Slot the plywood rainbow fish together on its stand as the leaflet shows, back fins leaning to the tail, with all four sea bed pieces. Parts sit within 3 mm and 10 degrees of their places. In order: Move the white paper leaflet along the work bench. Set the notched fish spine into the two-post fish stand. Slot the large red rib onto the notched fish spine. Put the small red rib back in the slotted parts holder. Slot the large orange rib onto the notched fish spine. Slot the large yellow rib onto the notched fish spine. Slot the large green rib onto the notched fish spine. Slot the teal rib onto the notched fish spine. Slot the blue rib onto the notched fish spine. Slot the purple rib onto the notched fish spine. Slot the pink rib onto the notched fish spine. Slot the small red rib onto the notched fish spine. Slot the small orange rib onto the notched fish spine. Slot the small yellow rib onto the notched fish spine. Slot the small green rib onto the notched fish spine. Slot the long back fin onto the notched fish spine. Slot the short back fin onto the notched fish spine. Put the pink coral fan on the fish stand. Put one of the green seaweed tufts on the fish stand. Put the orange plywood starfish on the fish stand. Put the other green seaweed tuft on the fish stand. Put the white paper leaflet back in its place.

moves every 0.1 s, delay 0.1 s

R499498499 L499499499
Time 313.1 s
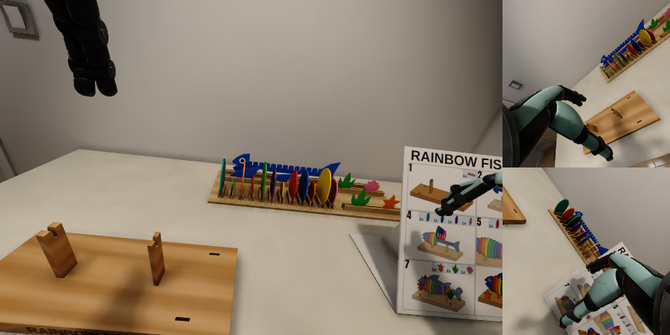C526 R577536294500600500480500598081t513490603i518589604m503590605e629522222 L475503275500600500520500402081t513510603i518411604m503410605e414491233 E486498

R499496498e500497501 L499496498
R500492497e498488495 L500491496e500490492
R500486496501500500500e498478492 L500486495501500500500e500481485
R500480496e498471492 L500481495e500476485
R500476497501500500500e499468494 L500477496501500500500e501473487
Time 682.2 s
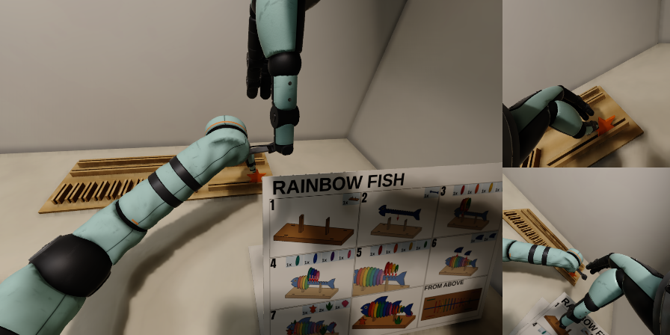C541 R504516289499600499485501599081t513489603i518588605m503589606e582483262 L505586352536593512519505402011t513472604i517449606m504448605e441573278 E490521

L506516501
L508518502
L507515501
L503508500
hold
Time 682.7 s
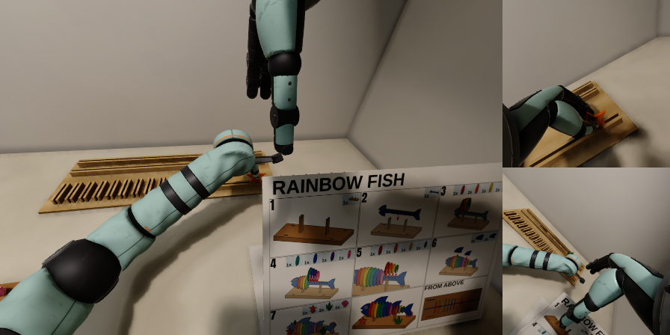C541 R504516289499600499485501599081t513489603i518588605m503589606e582483261 L509594353536593511519504402011t513472604i517449606m504448605e443576277 E490521

hold
L500498498
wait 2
R510497506e508509509
R521496514e516519517
R531495522e522527520
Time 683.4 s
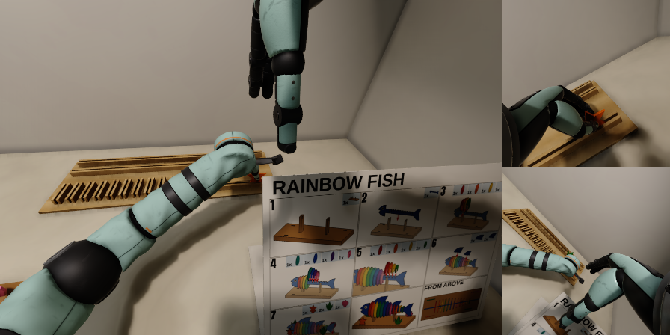C541 R504516290499600499484501599081t513489603i518588605m503589606e583484263 L509595353536593511519504402011t513472604i517449606m504448605e444576277 E490521

R537494527e525528515
R540493529501500499500e526524507
R540493528
R540493527
R540493528
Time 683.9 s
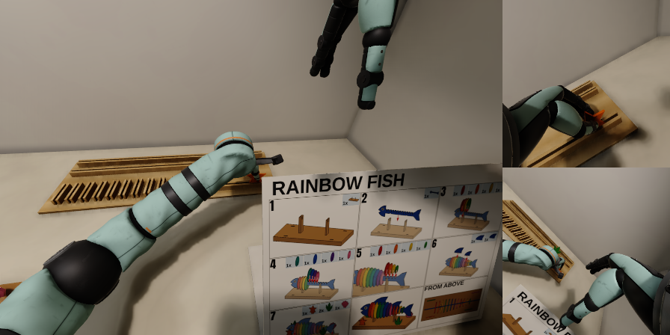C541 R526513305499600500484500599081t513489603i518588605m503589606e597497267 L509595353536593511519504402011t513472604i517449606m504448605e443576277 E490521

R539493528
R537493527
R529494521
R519495514
R509497506
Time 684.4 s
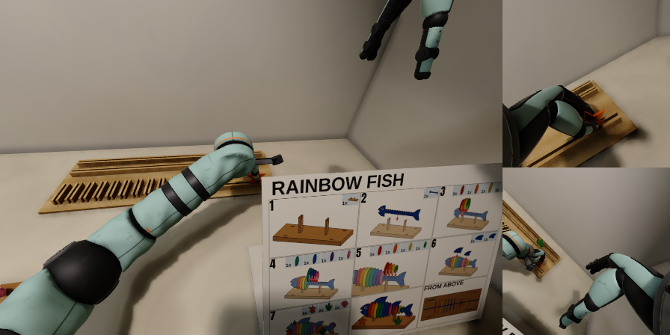C541 R546511320499600500484500599081t513489603i518588605m503589606e606505266 L509595353536593511519504402011t513472604i517449606m504448605e443576277 E490521

hold
hold
hold
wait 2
R498498498
R497497498
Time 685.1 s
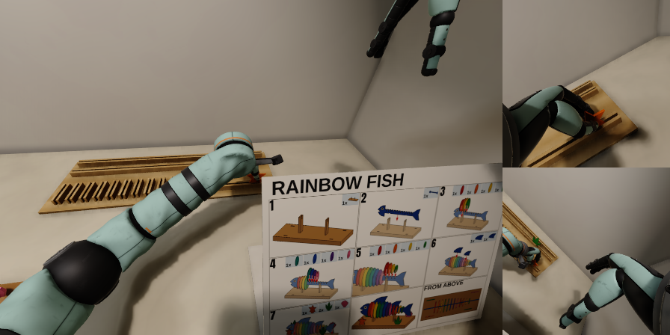C541 R549510322500600500484500599081t513489603i518588605m503589606e607506266 L509595353536593511519504402011t513472604i517449606m504448605e443576277 E490521

R497498498
R498498498
hold
hold
Lt500498501i500505500m500504500
Lt500497501i500506500m500505500
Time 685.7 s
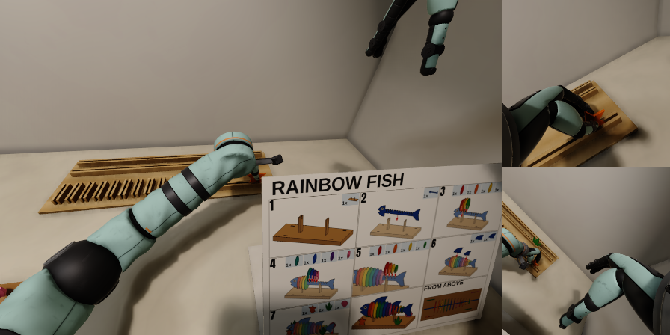C541 R549510322500600500484500599081t513489603i518588605m503589606e606506266 L509595353536593511519504402011t513472604i517449606m504448605e443576277 E490521

Lt500496500i500507499m500505500
Lt500494500i500506499m500505500
Lt499494500m500505500
Lt500497499i500502499m500500499
L499498498501501500500t500495498i500503499m500500499
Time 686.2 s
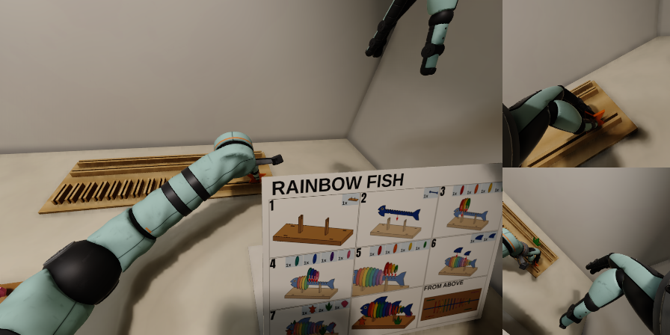C541 R549510322500600500484500599081t513489603i518588605m503589606e606506266 L509595353536593511519504402001t513469605i517455606m504455606e443576277 E490521

hold
Lt500496498
L499496499i500504498
L499491499
L499485499
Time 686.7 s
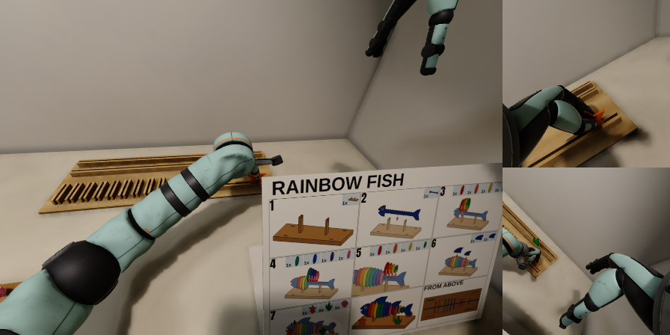C541 R549510322500600500484500599081t513489603i518588605m503589606e606506266 L509594353536593511518505402001t513469605i518455606m503454605e443576277 E490521

L499477498501500500500
L500466498502502499500
L499457499503504499500
L499450499504507499500
L499446498505509499500e496473507
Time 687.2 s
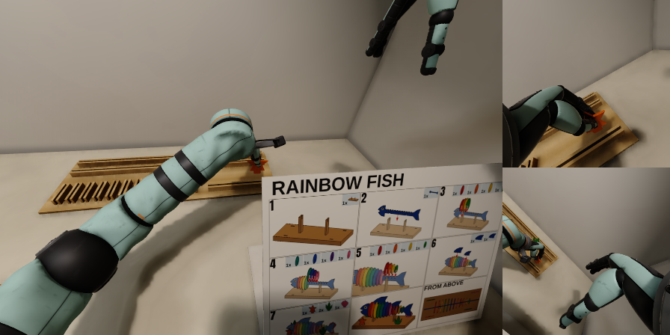C541 R549510322500600500484500599081t513489603i518588605m503589606e606506266 L509582353537592512516507401001t513469604i518456605m503454605e443570279 E490521

L499445498505510499500
L498445499505510499500
L499445498506510498500
L499446498506510498500t502496499i499502499m500501499
L498446499505510499500
